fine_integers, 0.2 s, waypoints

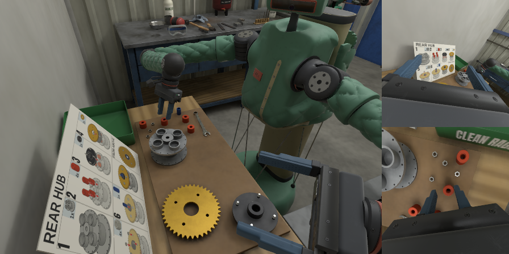R 636 -50 70, 30 10 -95, 32 -95 0, 42. L 714 551 346, 59 -80 -7, -79 -60 12, 110. Camera 882 673 616, -35 -69 -63, -88 47 -1
63581,-5027,6967,-30115,-4974,-4936,4228,71445,55098,34567,17462,-7522,15314,11000

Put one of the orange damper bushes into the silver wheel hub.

63464,-5531,5634,-30115,-4975,-4939,4229,71435,55111,34573,17463,-7529,15328,11000
